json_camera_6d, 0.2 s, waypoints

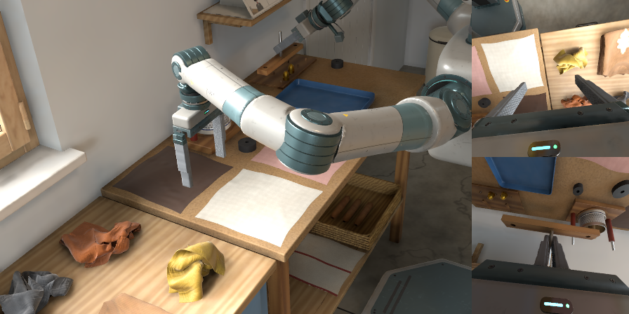R 142 -354 1910, -60 36 71, -53 49 -69, 9. L -74 22 1389, 7 84 54, -53 49 -69, 128. Base. Camera 990, -7 -84 -54
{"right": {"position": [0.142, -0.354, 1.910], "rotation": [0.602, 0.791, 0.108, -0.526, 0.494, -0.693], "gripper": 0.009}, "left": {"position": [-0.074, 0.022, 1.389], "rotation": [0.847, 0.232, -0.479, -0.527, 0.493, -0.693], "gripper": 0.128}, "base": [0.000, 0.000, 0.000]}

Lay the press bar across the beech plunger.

{"right": {"position": [0.103, -0.336, 1.860], "rotation": [0.606, 0.787, 0.116, -0.511, 0.497, -0.701], "gripper": 0.000}, "left": {"position": [-0.073, 0.022, 1.389], "rotation": [0.847, 0.233, -0.478, -0.527, 0.493, -0.693], "gripper": 0.128}, "base": [0.000, 0.000, 0.000]}
